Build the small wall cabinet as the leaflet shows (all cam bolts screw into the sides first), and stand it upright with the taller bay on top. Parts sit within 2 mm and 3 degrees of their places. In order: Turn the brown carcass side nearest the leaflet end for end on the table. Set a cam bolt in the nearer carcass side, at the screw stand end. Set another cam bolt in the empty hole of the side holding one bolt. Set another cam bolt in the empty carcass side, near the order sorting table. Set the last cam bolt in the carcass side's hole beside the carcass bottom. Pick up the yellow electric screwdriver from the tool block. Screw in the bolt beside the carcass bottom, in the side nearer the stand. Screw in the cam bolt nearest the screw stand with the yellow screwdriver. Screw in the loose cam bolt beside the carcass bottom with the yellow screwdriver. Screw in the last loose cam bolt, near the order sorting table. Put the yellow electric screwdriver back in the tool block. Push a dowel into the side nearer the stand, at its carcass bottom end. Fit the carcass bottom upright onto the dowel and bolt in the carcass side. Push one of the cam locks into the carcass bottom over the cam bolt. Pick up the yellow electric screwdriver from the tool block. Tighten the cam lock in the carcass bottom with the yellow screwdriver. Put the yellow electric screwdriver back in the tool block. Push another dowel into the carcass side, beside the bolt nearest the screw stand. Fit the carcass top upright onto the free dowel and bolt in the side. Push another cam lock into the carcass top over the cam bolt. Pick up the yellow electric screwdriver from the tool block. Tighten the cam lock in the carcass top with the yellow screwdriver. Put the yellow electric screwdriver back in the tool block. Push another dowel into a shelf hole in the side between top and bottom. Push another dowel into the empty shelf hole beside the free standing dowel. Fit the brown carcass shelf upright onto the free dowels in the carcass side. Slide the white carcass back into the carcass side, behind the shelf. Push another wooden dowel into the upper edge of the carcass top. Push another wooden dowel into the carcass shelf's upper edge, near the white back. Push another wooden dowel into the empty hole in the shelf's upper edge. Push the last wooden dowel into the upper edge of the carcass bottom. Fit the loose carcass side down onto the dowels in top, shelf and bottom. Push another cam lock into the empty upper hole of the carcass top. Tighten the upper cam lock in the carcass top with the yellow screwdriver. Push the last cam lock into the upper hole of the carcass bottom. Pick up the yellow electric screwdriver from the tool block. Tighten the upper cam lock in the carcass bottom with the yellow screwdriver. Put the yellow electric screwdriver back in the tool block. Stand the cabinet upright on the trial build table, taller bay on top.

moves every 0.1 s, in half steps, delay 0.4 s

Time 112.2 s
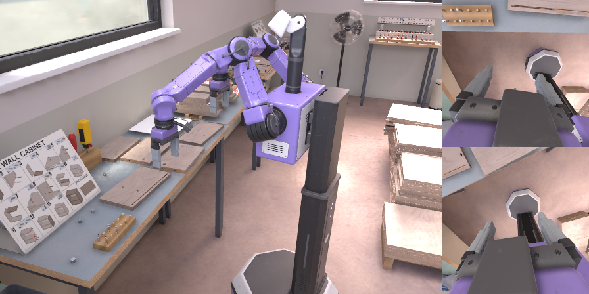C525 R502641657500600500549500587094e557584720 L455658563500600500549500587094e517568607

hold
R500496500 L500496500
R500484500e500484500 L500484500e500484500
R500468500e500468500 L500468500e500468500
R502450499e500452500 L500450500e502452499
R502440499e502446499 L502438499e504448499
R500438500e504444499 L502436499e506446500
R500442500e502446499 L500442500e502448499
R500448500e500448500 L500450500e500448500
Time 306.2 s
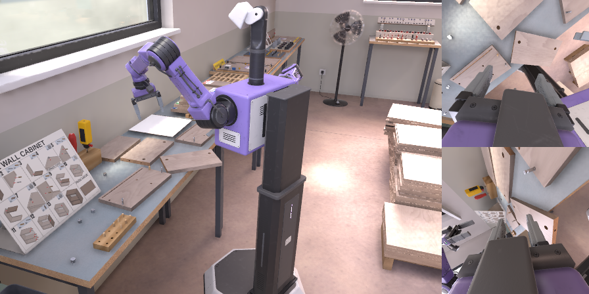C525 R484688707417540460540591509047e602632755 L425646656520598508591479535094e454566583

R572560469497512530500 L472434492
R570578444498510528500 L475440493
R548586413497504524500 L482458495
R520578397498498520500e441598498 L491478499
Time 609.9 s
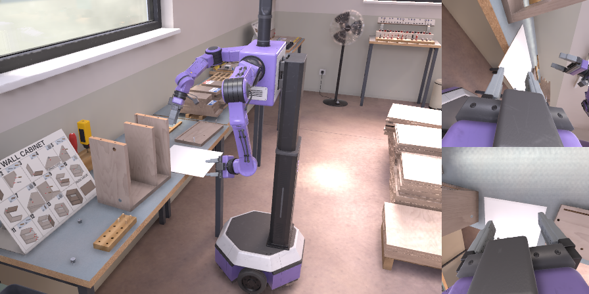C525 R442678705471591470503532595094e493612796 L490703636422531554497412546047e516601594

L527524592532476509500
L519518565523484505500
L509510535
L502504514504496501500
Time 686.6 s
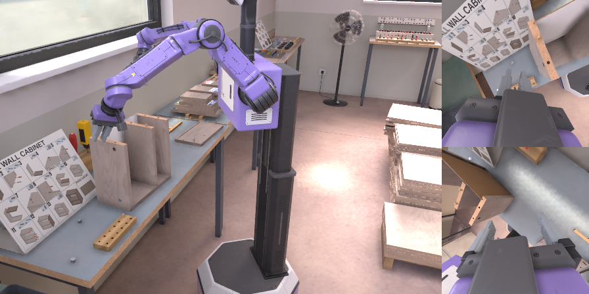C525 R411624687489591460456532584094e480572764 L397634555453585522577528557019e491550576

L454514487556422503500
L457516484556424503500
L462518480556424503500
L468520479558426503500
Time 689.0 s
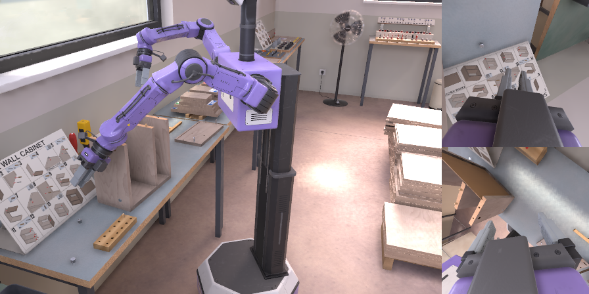C525 R411624687489591460456532584094e480572764 L383669535443578474465448422019e478572560

L557558520543418489500
L558558524540416487500
L560556529538416486500
L561554535537416484500
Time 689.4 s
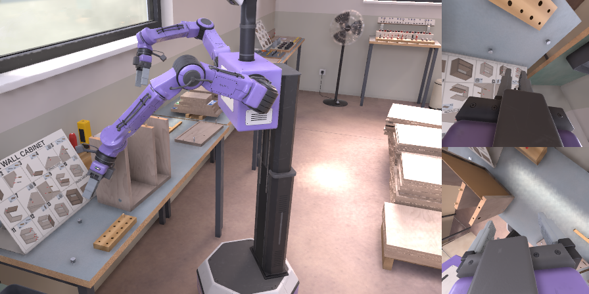C525 R411624687489591460456532584094e480572764 L391680536459587474509475404019e476577559

L558548538536418482500
L558544543534418481500
L551534541529428480500
L542528535524442482500
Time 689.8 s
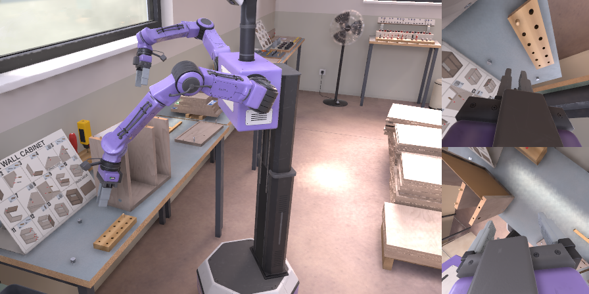C525 R411624687489591460456532584094e480572764 L402691541479596482560498420019e475582557

L526516523515462489500e503514484
L515508514
hold
hold
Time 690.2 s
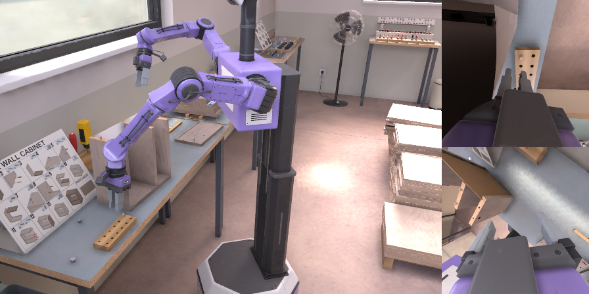C525 R411624687489591460456532584094e480572764 L411698547494600494588502453019e475585555

hold
hold
L497502499
L499512498
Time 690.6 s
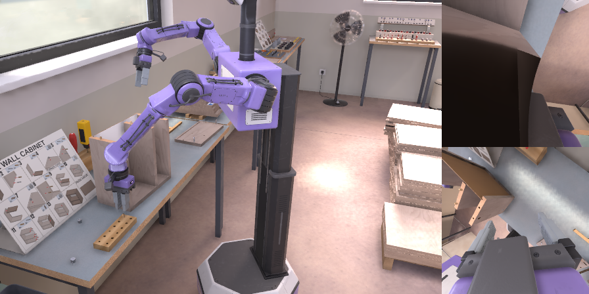C525 R411624687489591460456532584094e480572764 L414700550500600500595500468019e475587553

L500526500
L502534499499502498500
L500534500
L500530500
L500526500
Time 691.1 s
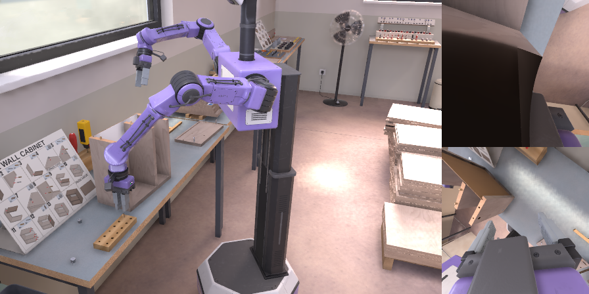C525 R411624687489591460456532584094e480572764 L414701550500600500595500468019e475588553

L502518499
hold
hold
L500500500500500500481
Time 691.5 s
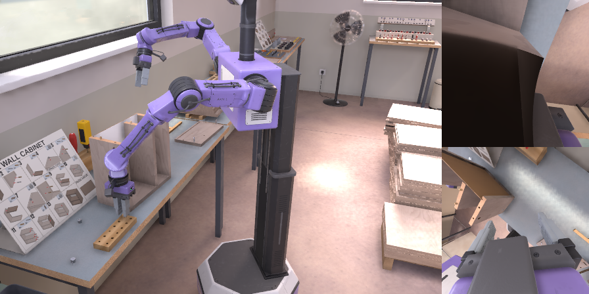C525 R411624687489591460456532584094e480572764 L414707550501600500594499467019e474593554

hold
hold
hold
hold
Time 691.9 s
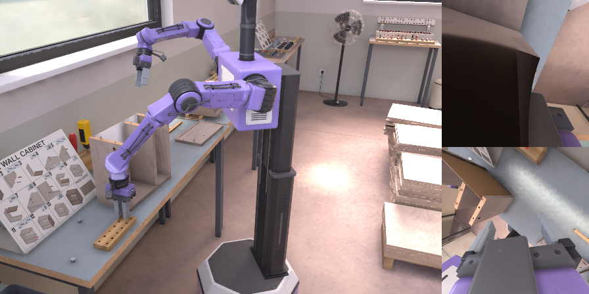C525 R411624687489591460456532584094e480572764 L414709550501600500594499467018e474594554

hold
L506466498501500502500
L513430496
L538396486
L565384480502500499500e559382473
L571370480
L563360486
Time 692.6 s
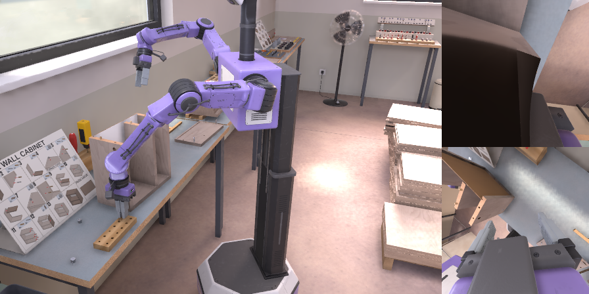C525 R411624687489591460456532584094e480572764 L415708550500600500594499467006e474593554

L538350501
L519346513
L505346528e559418528
L501348542
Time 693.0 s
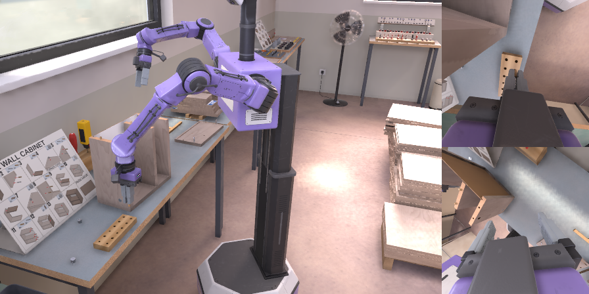C525 R411624687489591460456532584094e480572764 L423689547499600500594501467006e483574549

L498354559
L499362576
L497378597
L494396615
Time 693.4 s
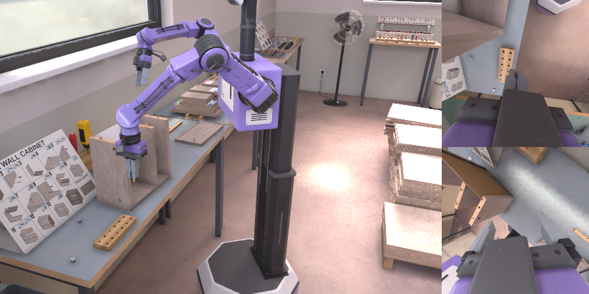C525 R411624687489591460456532584094e480572764 L428662548499600500594501467006e496557550

L492424635e504476551
L491448645e492486549
L492470654e479500540
L491484656
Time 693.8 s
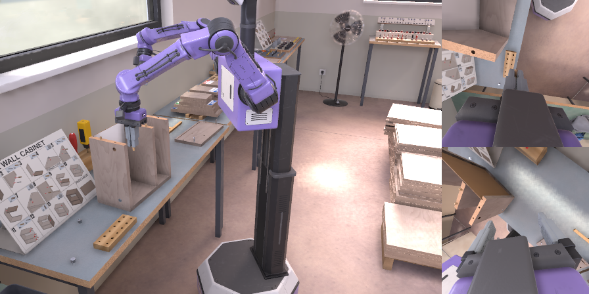C525 R411624687489591460456532584094e480572764 L427638560499600500594501467006e503547558

L491496658
L491504658
L492512660
L491516658
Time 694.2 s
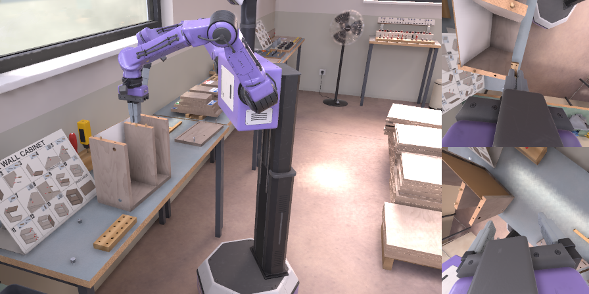C525 R411624687489591460456532584094e480572764 L425627588500600500594500467006e501544569

L493522651e456532573
L493524638e454540561
L493528611e457542543
L494528582e467536534
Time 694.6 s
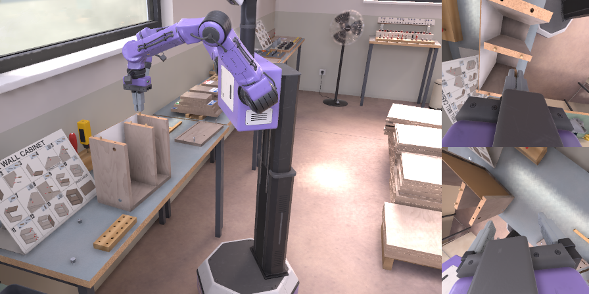C525 R411624687489591460456532584094e480572764 L424627612500600500594500467006e496545579

L497520545
hold
L499502504
hold
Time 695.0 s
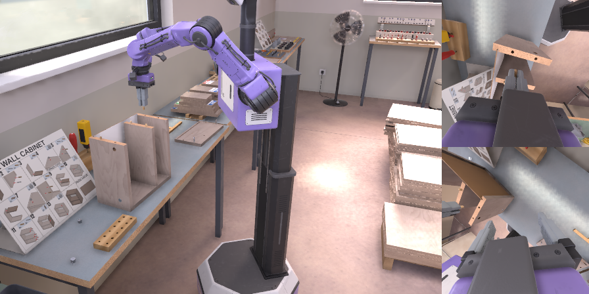C525 R411624687489591460456532584094e480572764 L423631637500600500594500467006e489551591

hold
L499500498
hold
L499508498
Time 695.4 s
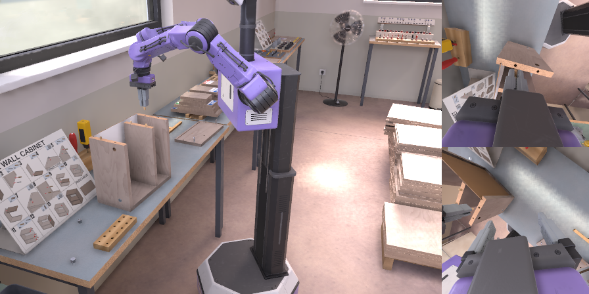C525 R411624687489591460456532584094e480572764 L422633643500600500594500467006e486554593

L500522500e486512490
L500532500e481518487
L500532500e482518489
L499524498
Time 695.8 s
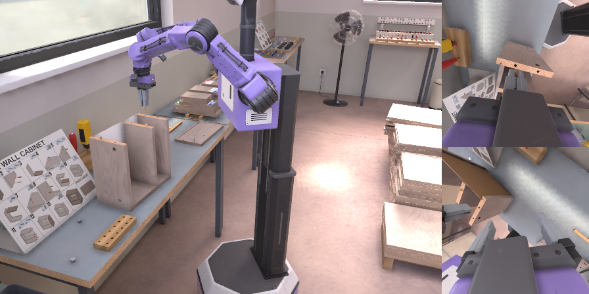C525 R411624687489591460456532584094e480572764 L422633643500600500594500467006e486554593

L500518500
L500510500
hold
L502502499
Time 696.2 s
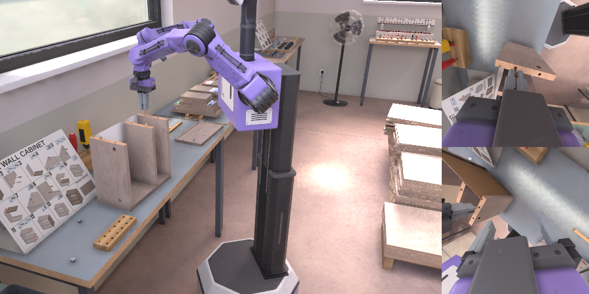C525 R411624687489591460456532584094e480572764 L422638643500600500594500467006e484556591

hold
hold
hold
L500504500497498499500
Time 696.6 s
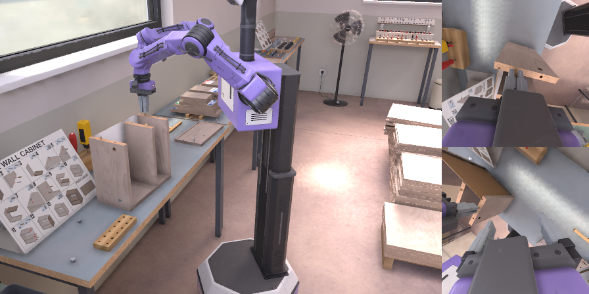C525 R411624687489591460456532584094e481572764 L422640643500600501594500467006e483557591

L500508500
L500514500
L500518500500500500513
hold
L499510498
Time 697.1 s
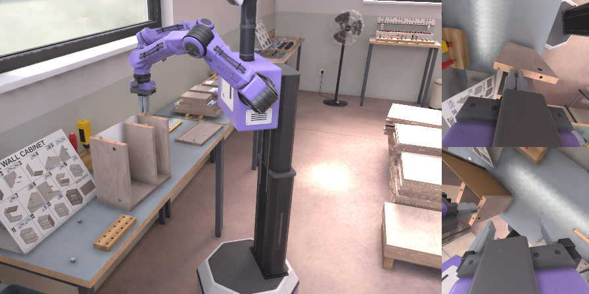C525 R411624687489591460456532584094e481572764 L422640643500600500595500468006e483558592

hold
L502496499
L502482499
L500468500
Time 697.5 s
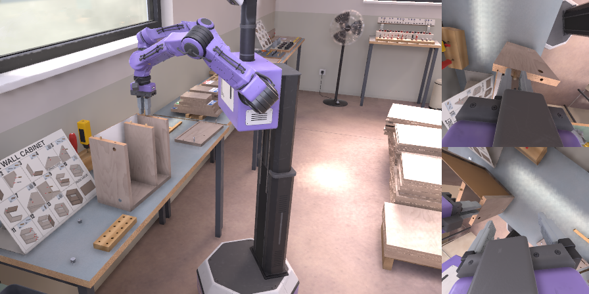C525 R411624687489591460456532584094e480572764 L422643643500600500595500468019e482558592

L500464500
L500472500
L500484500
hold
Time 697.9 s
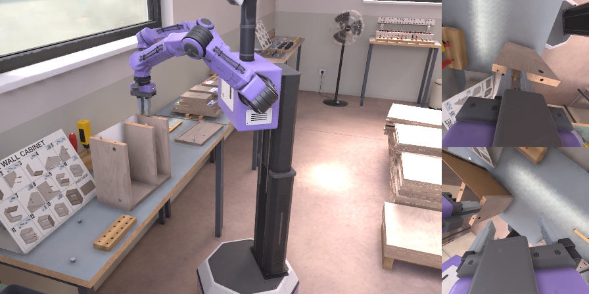C525 R411624687489591460456532584094e480572764 L422642643500600500595500468019e482558592

L500498500
L500500500500500500481
hold
hold
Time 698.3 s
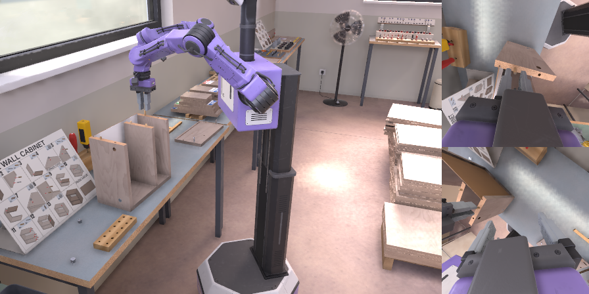C525 R411624687489591460456532584094e480572764 L422637643500600500595500468019e484556591

hold
L502502499
L502514499
L500526500
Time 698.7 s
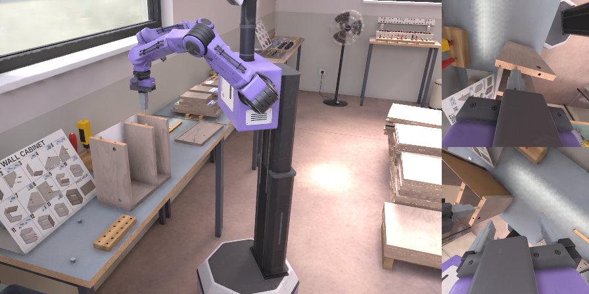C525 R411624687489591460456532584094e480572764 L422637643500600500595500468000e484556591

L500532500
L500530500
L500528500
L500526500
L500522500
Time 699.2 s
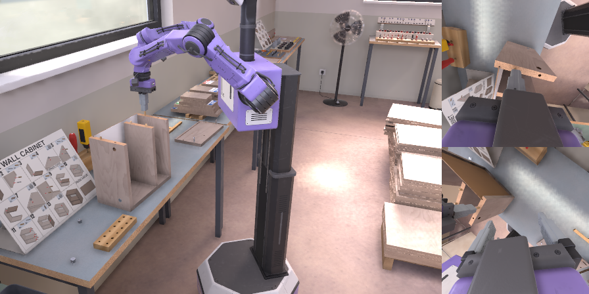C525 R411624687489591460456532584094e481572764 L422639643500600500595500468000e483557591

hold
hold
hold
L499492498
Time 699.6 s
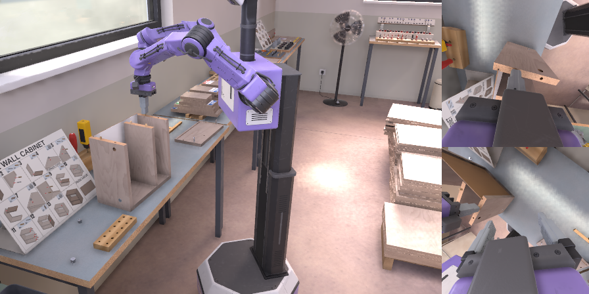C525 R412624687489591460455532584094e480572764 L422642643499600500595500468000e482558591

L500464500
L500432500
L502412499
L504418499
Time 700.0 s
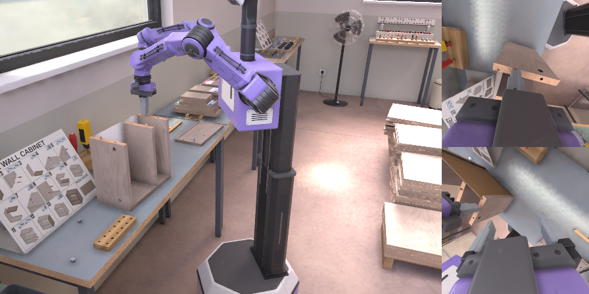C525 R412624687489591460455532584094e480572764 L422642643499600500595501468000e482558591

L504436499e519478507
L500462500e513486507
L498484501
hold
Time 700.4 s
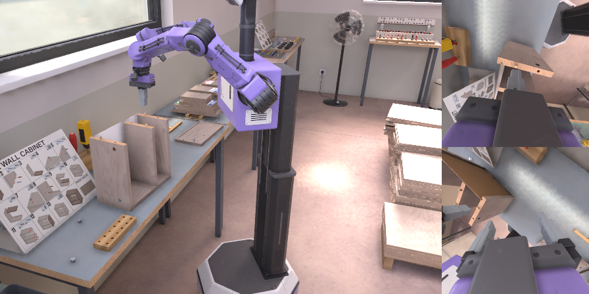C525 R411624687489591460456532584094e480572764 L422631643500600500595500468000e484555591

hold
hold
B499500500
B490500500
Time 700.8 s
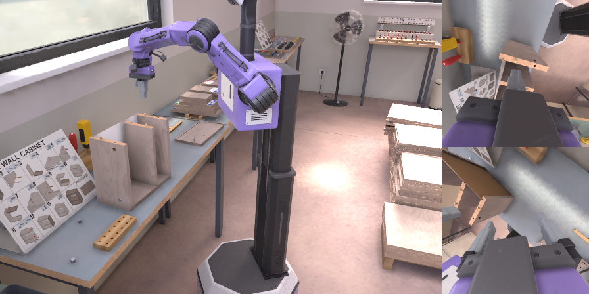C525 R411624687489591460456532584094e480572764 L422624643500600500595500468000e487553592

B475500500
B460500500
B451500501
B451500501
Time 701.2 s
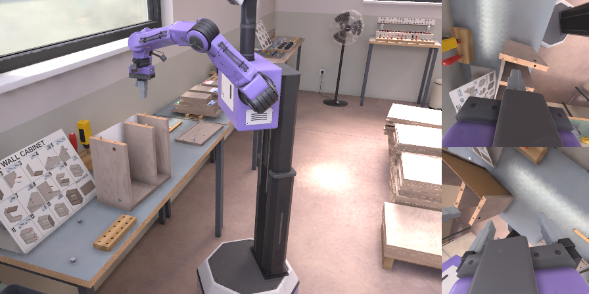C525 R412625687489591460456532584094e482572764 L423625643500600500595500468000e488553592

B459500501
B475500500
B491500499
B500500494
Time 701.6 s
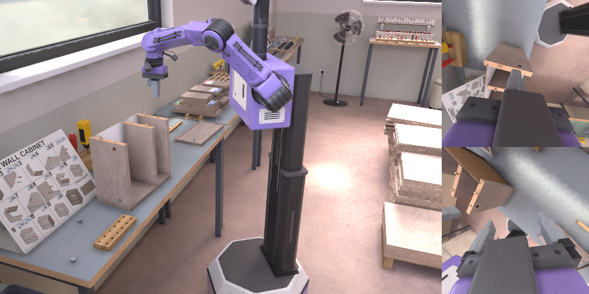C525 R427624691489591460455532584094e494572767 L439624647500600500595500468000e501553595

L488506495500500500500 B502500487
L500500500 B501500479
B500500472
R510496505 B499500465
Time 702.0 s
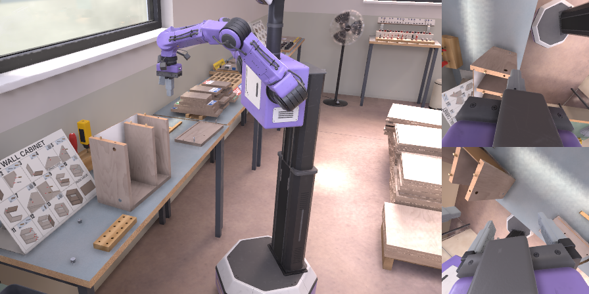C525 R437624693489591460455532584094e506572770 L448624649500600499595500468000e512553598

B499500458
L496502501 B500500452
B501500446
Re499508503 L501500502 B500500440
